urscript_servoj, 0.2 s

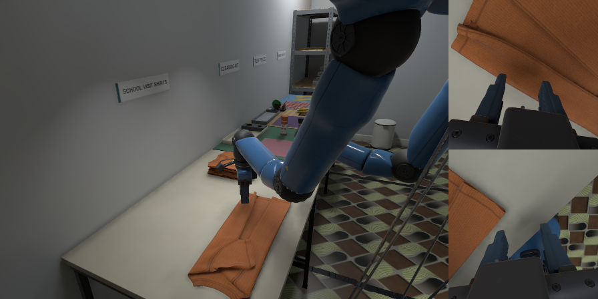R joints -19 11 90 0 -101 23, 482 -77 69, 0 -1 -100, -6 -100 1, 48. L joints -9 21 76 0 -97 -108, 559 135 71, 0 0 -100, -89 46 0, 48. Torso joints 772. Base. Camera -191 605 619, 82 -43 -37, -47 -88 -3
servoj([-0.3360, 0.1974, 1.5662, -0.0068, -1.7664, 0.3945]) # right
rq_move(124) # right
servoj([-0.1656, 0.3746, 1.3193, 0.0009, -1.6982, -1.8855]) # left
rq_move(124) # left
set_torso([0.772])
set_base([0.000, 0.000, 0.0000])

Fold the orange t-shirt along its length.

servoj([-0.3578, 0.2102, 1.5383, -0.0009, -1.7443, 0.2779]) # right
servoj([-0.1791, 0.4241, 1.2323, 0.0005, -1.6608, -1.9679]) # left
